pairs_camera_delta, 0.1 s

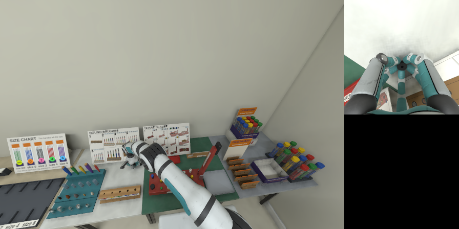R -326 433 996, -2 77 64, -12 -64 76, 21, tips 0 -17 146, 19 -6 146, 12 16 147, -11 15 146, -17 -5 146. Base. Camera 956, 0 -80 -60

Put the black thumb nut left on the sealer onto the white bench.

position x=+1 y=+2 z=+1 rotation rx=+0.1 ry=-0.1 rz=-0.1 grip=+1 thumb thumb_x=+0 thumb_y=-1 thumb_z=+0 index index_x=+0 index_y=+0 index_z=-1 middle middle_x=+0 middle_y=+0 middle_z=-1 ring ring_x=+0 ring_y=+0 ring_z=-1 little little_x=+0 little_y=+0 little_z=+0 | base forward=+0 left=+0 turn_left=+0.0
